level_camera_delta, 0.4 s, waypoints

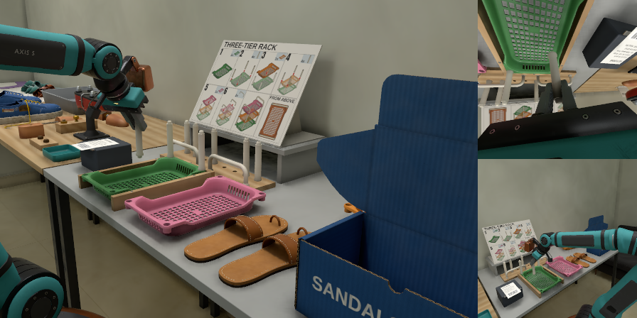R -262 256 1140, 24 80 55, -91 -1 41, 16. Base. Camera 1195, 0 29 96, 100 -1 0

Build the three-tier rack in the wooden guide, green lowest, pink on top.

R399514450500483501484 B500500500
